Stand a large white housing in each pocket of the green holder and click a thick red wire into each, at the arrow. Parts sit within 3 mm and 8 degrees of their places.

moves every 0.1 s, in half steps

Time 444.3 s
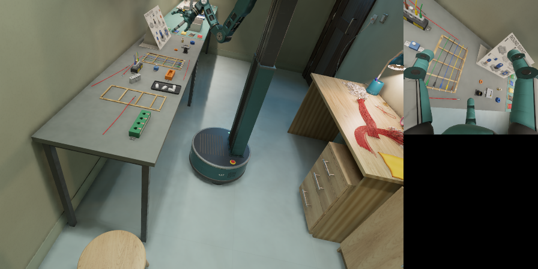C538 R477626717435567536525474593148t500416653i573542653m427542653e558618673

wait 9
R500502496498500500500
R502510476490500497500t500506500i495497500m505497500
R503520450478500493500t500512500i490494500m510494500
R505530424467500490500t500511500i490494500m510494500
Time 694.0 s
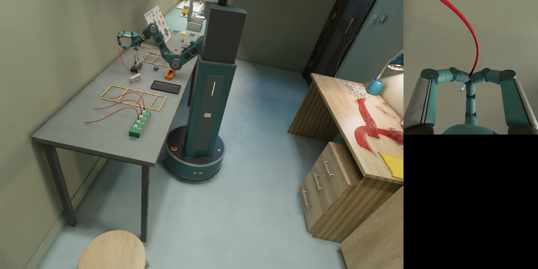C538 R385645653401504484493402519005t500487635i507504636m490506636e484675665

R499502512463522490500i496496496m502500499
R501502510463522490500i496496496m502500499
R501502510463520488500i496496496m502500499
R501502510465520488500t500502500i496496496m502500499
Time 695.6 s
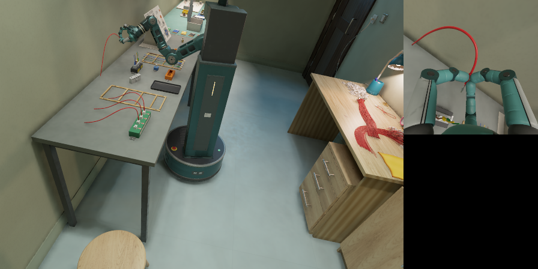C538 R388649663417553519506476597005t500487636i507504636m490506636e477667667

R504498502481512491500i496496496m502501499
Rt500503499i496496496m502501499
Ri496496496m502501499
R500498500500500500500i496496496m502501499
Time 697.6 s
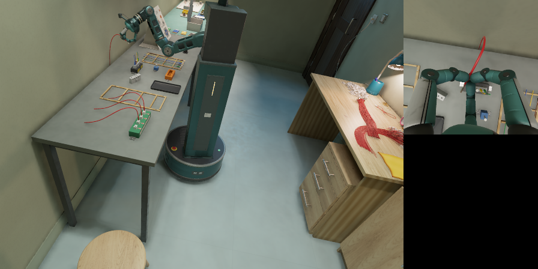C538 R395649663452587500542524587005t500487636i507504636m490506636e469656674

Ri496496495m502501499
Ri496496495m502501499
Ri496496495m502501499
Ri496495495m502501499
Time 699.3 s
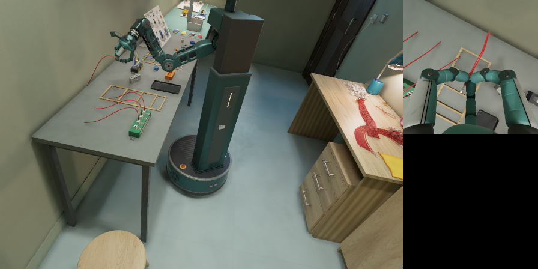C538 R410649572455588483509524597005t500487636i507504636m490506636e474656614

Ri496496496m502501500 B444496575
Ri496495495m501501499 B446496571
Ri496495495m501501499 B449496567
Ri496495495m501501499 B455497560
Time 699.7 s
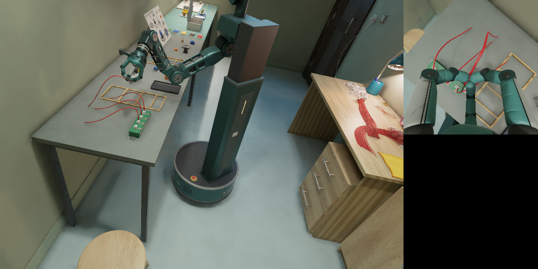C538 R434649522460588474488524596005t500487636i507504636m489506635e488656576

Ri496496495m502501500 B461498551
R498500506i496496495m502501500 B469498541
Ri496496495m501501500 B477499531
R498500506i496495495m501501499 B486499518
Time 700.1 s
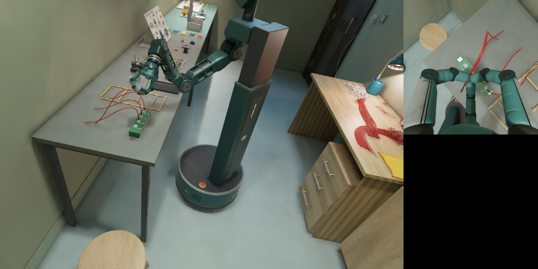C538 R451649498463588469477524594005t500487636i507504636m490506636e500656555

R496500506i496495495m501501499
R496500506i496495495m501501499
Ri496496495m501501500
Ri496496495m501501500
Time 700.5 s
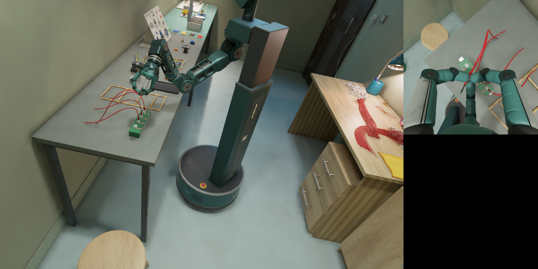C538 R451649498463588469477524594005t500487636i507504636m489506636e501656553

Ri496496495m501501500
Ri496496495m501501499
Ri496496495m501501499
Ri496496496m501501500
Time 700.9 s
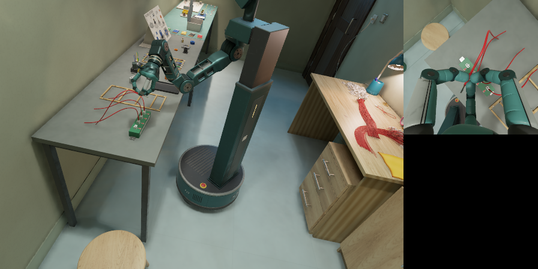C538 R452649497463588469477524594005t500487636i507504636m489506635e502656553

Ri496496495m501501500
Ri496496495m501501500
Ri496496495m501501500
R498500500500502502500i496496495m501501500
R490500497504508506500i496496495m501501500
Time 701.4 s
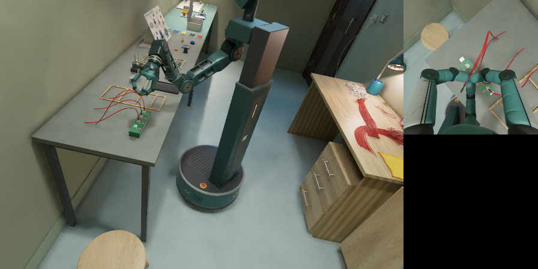C538 R452649497463588469477524594005t500487636i507504636m489506636e502656553

R482500495505516512500i496496496m501501500
R473500490509524519500i496496495m501501499
R467502488511530523500i496496495m501501500
R465502488512532525500i496495495m501501500
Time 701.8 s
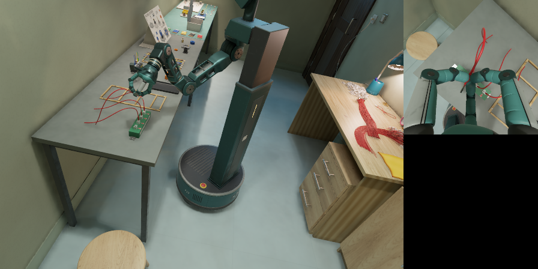C538 R447649496451585479488517598005t500487636i507504636m489506635e505656548

R463504488512532527500i496496495m501501500
R463502488512532527500i496496495m501501500
R467506488512530527500i496496495m501501500
R483520489510524533500i496496495m501501500
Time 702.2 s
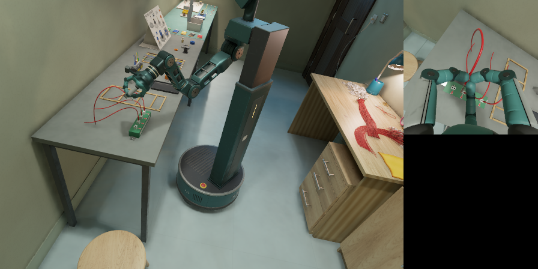C538 R437650494432573503512507599005t500487636i507504636m489506636e511657542

R503540492508518537500i496496495m501501500
R524556496505510540500i496496495m501501500
R538564498505504542500i496496495m501501500
R542568499507500543500i496495495m501501500
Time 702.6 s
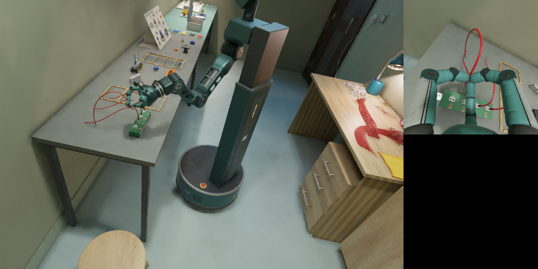C538 R440660493414550513519507598005t500487636i507504636m489506636e526672545

R538566498507500543500i496495495m501501500
R526564500505500542500i496496495m501501499
R516558499505500540500i496496495m501501499
R508546499504500530500i496495495m501501500
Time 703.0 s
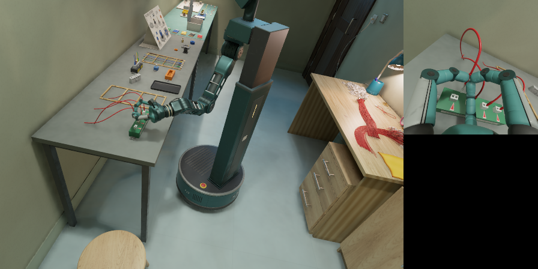C538 R446672493404524515517507598005t500487636i507504636m489506636e538685554

R504534498503500520500i496496495m501501500
R502522500i496496495m501501500
R500514500i496496496m501501500
Ri496496496m501501500
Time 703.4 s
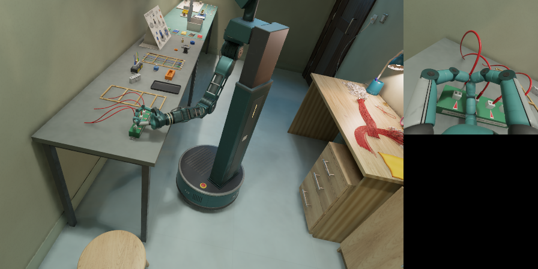C538 R447678492402512515516507598005t500487636i507504636m489506636e540686556

Ri496496495m501501500
Ri496495495m501501500
Ri496495495m501501500
Ri496495495m501501500
R500500502500498502500i496495495m501501500
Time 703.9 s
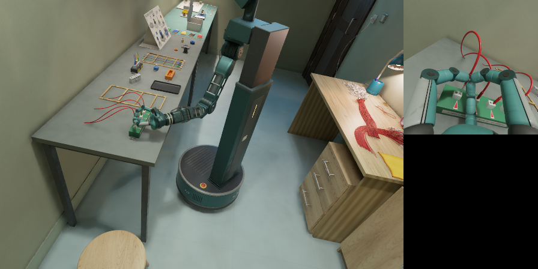C538 R447679492402512515516508598005t500487636i507504636m489506636e540686556

R500502502i496495495m501501500
R500504504500500502500i496495495m501501500
R500502502500500502500i496495495m501501500
Ri496495495m501501500
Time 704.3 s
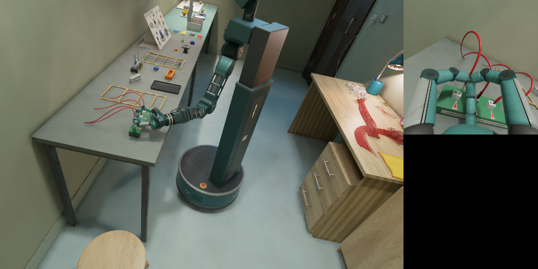C538 R447679493402511514515508599005t500487636i507504636m489506636e541687557

R500500500i496495495m501501500
Ri496495495m501501500
Ri496495495m501501500
R500500500i496495495m501501500
R500504500i496495495m501501499
R500506500i496495495m501501499
R500508500500502502500i496495495m501501500
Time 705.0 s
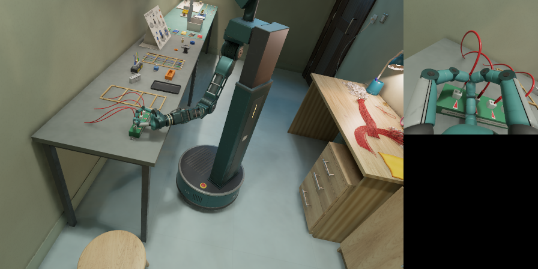C538 R447680493402510514515508599005t500487636i507504636m489506636e541687557

R500508500i496495495m501501500
R500510500i496495495m501501500
R500512500i496495495m501501500
R500500500i496495495m501501500
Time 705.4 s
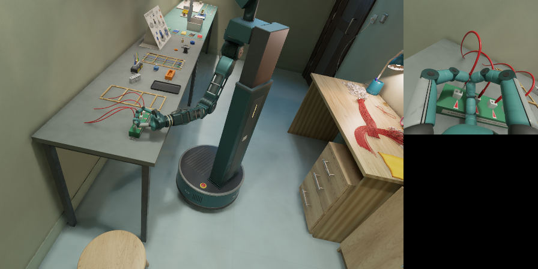C538 R447681493402509515516508598005t500487636i507504636m489506636e541687557

Ri496495495m501501500
Ri497496496m502501500
Ri497496496m502501499
Ri497496496m502501499
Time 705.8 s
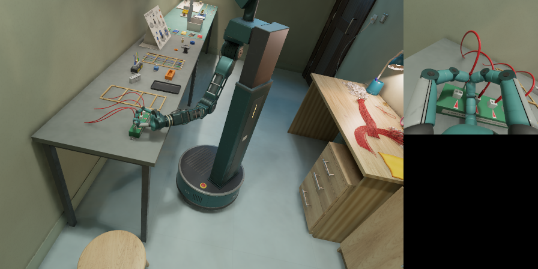C538 R447680493402510515516508598005t500487636i507504636m489506636e541687557

Ri497496496m502501499
Ri497496496m502501499
Ri497496496m502501499
Ri497496496m502501499
Ri497496496m502501499
Ri497496496m502501499
Ri497496496m502501499
Ri497496496m502501499
Ri497496496m502501499
R500496500i497496496m502501499
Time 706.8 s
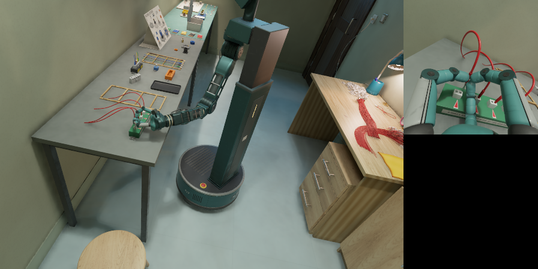C538 R447680493402510515516508598005t500487636i507504636m489506636e541687557

R500492500i497496496m502501499
Ri497496496m502501499
R500496502t500502499i497496496m502501499
Ri497496496m502501499
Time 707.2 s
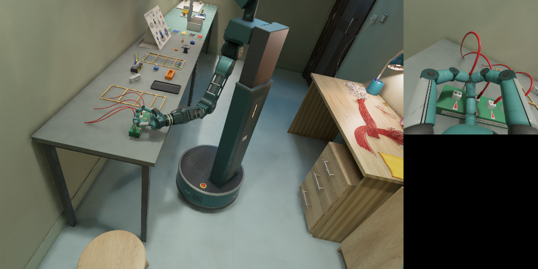C538 R447679493402510515516508598005t500487636i507504636m489506636e541687557

Ri497496496m502501499
Ri496495495m502501499
Ri496495495m502501499
Ri496496495m502501498
Ri496496495m502501498
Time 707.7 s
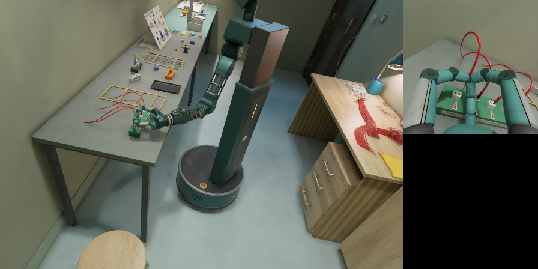C538 R447679493402510515516508598005t500487636i507504636m489506636e541687557

Ri497496495m502501499
Ri497496495m502501499
Ri497496496m502501500
Ri496496496m502501500
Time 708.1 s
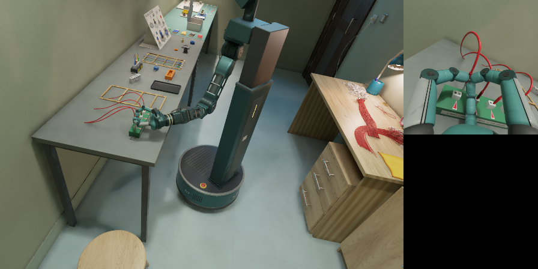C538 R447679493402510515516508598005t500487636i507504636m489506636e541687557

Ri496496496m502501500
Ri496496496m502501499
Ri496496496m502501499
Ri496496496m502501499
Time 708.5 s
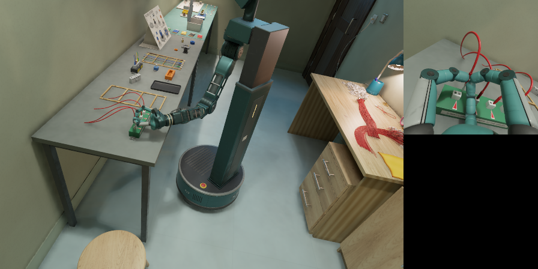C538 R447679493402510515516508598005t500487636i507504636m489506636e541687557

Ri496496495m502501499
R500494500i497496495m502501499
R500482500i497496496m502501499
R500468500i497496496m502501499
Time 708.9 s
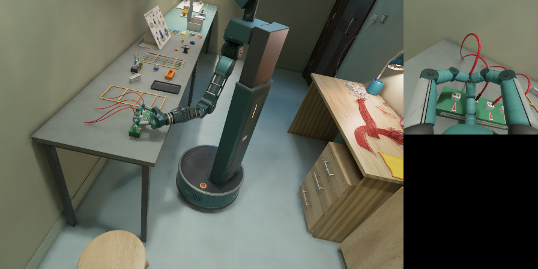C538 R447676493402510515516508598005t500487636i507504636m489506636e541687557

R500454500i496496495m502501499
R496438502494500498500i496496495m502501499
R486416505482500495500i496496495m502501499
R477398509470500492500i497496495m502501499
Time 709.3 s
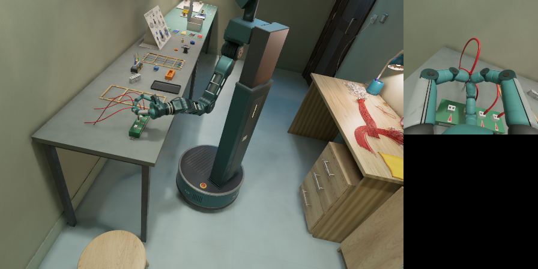C538 R445661493402514514516516597005t500487636i507504636m490506636e538684554

R473390510465502490500i497496495m502501499
R471386512461502489500i497496496m502501500
R471386512459502489500i497496496m502501499
R469392516461500487500i497496496m502501499
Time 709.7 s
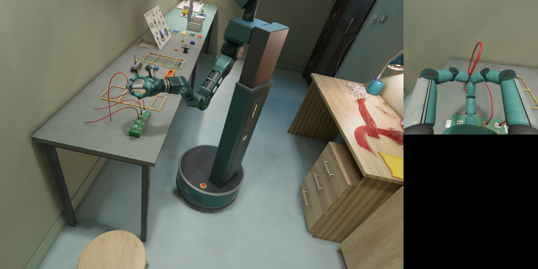C538 R438637496404525509519543588005t500487636i507504635m490506636e529675546

R467402518463496482500i496495496m502501499
R463416522467494478500i496495496m502501499
R462432528470492474500i497496496m502501499
R464452534474488470500i497496496m502501499
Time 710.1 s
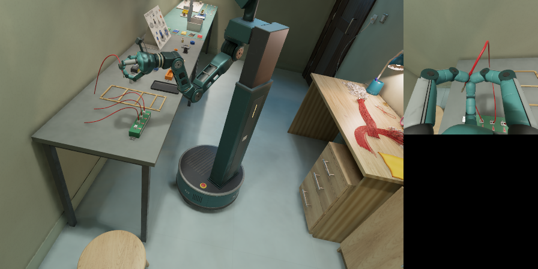C538 R432622500409541498524558578005t500487636i507504636m490506635e515662543

R469474538480486467500i497496496m502501500
R477498545486486463500i497496496m502501500
R485524549490486461500i497496496m502501500
R497552550494486462500i497496496m502501499
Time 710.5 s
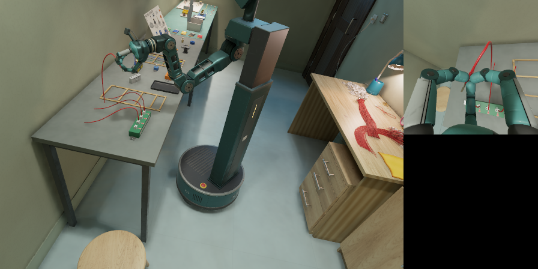C538 R427623510426565482533558574005t500487636i507504636m490506636e503654550

R509578549498486462500i497496496m502501499
R519596547502488462500i497496496m502501499
R521602545504490464500i497496496m501501499
R520594539504490468500i497496496m501501499
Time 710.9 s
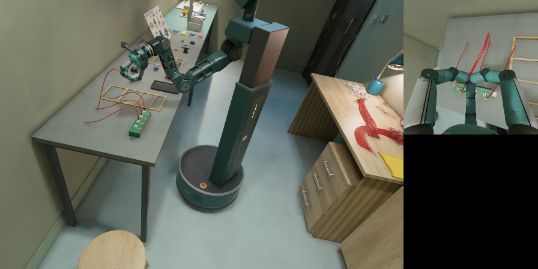C538 R431644520448582478541547578005t500487636i507504636m490506636e500660561

R516574531504492474500i497496496m502501499
R511546521503496482500i497496496m502501499
R505520508i497496496m502501500
R502504502i497496496m502501500
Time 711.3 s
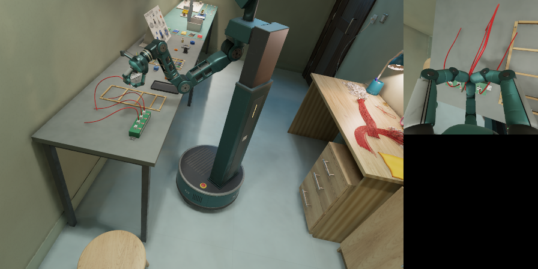C538 R434653524458588477543542580005t500487636i507504636m490506636e501664566

Ri497496496m502501499
Ri497496496m502501499
Ri497496496m502501499
Ri497496496m502501499
